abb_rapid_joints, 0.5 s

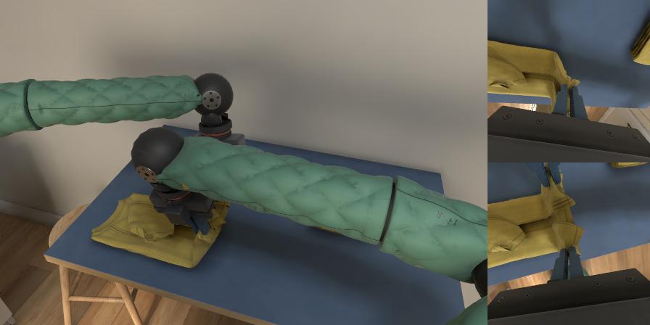R joints 100 26 -90 117 -93 98 84, 653 21 132, 22 -15 -96, 8 -98 17, 6. L joints 100 31 -94 94 113 -87 -115, 780 31 131, -19 -18 -97, 7 -98 16, 7. Torso joints 476. Camera 239 -243 669, 73 30 -61, 38 -92 0
T_ROB_R: MoveAbsJ [100.5,26.2,-90.3,116.8,-92.9,98.2,84.0], vmax, fine, tool0;
T_ROB_R: g_MoveTo 5.8;
T_ROB_L: MoveAbsJ [100.4,31.3,-94.1,93.9,113.0,-86.5,-114.8], vmax, fine, tool0;
T_ROB_L: g_MoveTo 7.1;
Set_torso [475.6];

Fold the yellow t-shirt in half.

T_ROB_R: MoveAbsJ [108.7,14.3,-97.2,109.5,-86.9,99.8,86.2], vmax, fine, tool0;
T_ROB_R: g_MoveTo 7.2;
T_ROB_L: MoveAbsJ [99.0,40.7,-90.9,97.2,116.0,-83.9,-121.3], vmax, fine, tool0;
T_ROB_L: g_MoveTo 7.2;
